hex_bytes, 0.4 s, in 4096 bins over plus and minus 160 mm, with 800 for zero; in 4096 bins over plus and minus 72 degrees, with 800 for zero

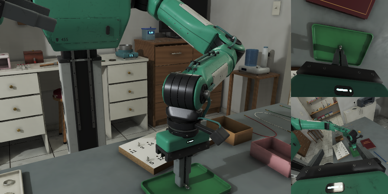R -177 1 475, 83 36 42, 39 15 -91, 110. L 79 354 502, 1 100 1, -88 1 -48, 4. Camera 1151, 0 30 95, 100 1 0

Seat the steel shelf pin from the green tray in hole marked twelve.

72787BA7B7B27D5900A2581E80F6447A58FC8B4FFE
